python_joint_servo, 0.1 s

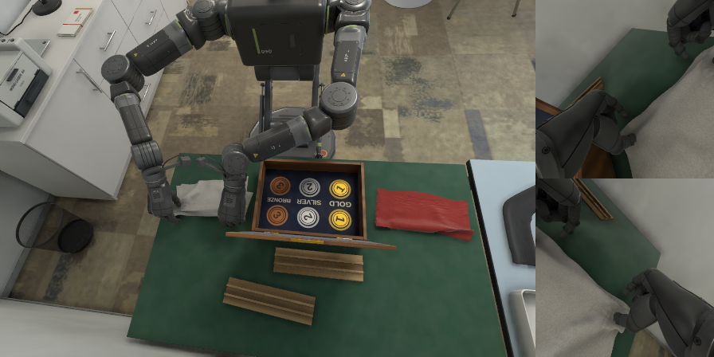R joints 92 53 -88 86 67 -51 30, 637 -294 21, -1 0 -100, 98 17 -1, 23, tips 14 20 124, 15 73 126, 7 43 71, -10 40 62, -21 39 57. L joints 95 -2 -94 62 55 -64 63, 636 -107 21, -1 0 -100, -98 18 1, 22, tips 15 -21 124, 15 -73 125, 7 -43 71, -10 -40 63, -21 -39 57. Torso joints 173. Base. Camera 881 124 835, -42 -15 -89, -11 99 -11
right.servo_j([1.598, 0.923, -1.543, 1.498, 1.176, -0.897, 0.526])
right.gripper.move(0.023)
right.move_thumb(0.014, 0.020, 0.124)
right.move_index(0.015, 0.073, 0.126)
right.move_middle(0.007, 0.043, 0.071)
right.move_ring(-0.010, 0.040, 0.062)
right.move_little(-0.021, 0.039, 0.057)
left.servo_j([1.658, -0.041, -1.645, 1.074, 0.960, -1.122, 1.102])
left.gripper.move(0.022)
left.move_thumb(0.015, -0.021, 0.124)
left.move_index(0.015, -0.073, 0.125)
left.move_middle(0.007, -0.043, 0.071)
left.move_ring(-0.010, -0.040, 0.063)
left.move_little(-0.021, -0.039, 0.057)
torso.move(0.173)
base.move(0.000, 0.000, 0.000)

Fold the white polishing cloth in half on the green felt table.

right.servo_j([1.600, 0.923, -1.542, 1.498, 1.178, -0.899, 0.524])
right.gripper.move(0.028)
right.move_thumb(0.015, 0.017, 0.125)
right.move_index(0.015, 0.077, 0.126)
right.move_middle(0.007, 0.044, 0.073)
right.move_ring(-0.010, 0.040, 0.064)
right.move_little(-0.021, 0.039, 0.059)
left.servo_j([1.660, -0.042, -1.644, 1.070, 0.962, -1.122, 1.098])
left.gripper.move(0.028)
left.move_thumb(0.015, -0.017, 0.124)
left.move_index(0.015, -0.077, 0.125)
left.move_middle(0.007, -0.044, 0.073)
left.move_ring(-0.010, -0.040, 0.065)
left.move_little(-0.021, -0.039, 0.059)
